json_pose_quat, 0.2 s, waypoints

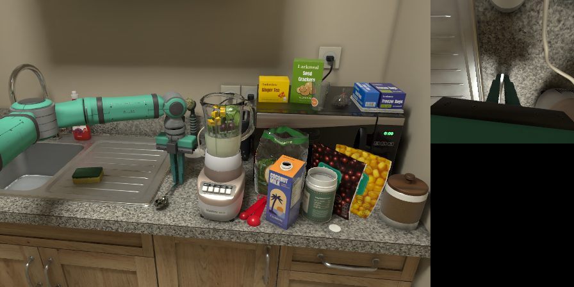R 694 -235 17, 1 0 -100, -16 -99 0, 12. Camera -259 -495 618, 90 12 -43, 13 -99 -1
{"arm": {"position": [0.694, -0.235, 0.017], "rotation": [0.000, 0.997, -0.083, 0.003], "gripper": 0.012}}

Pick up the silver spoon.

{"arm": {"position": [0.692, -0.234, 0.049], "rotation": [0.000, 0.997, -0.083, 0.002], "gripper": 0.000}}
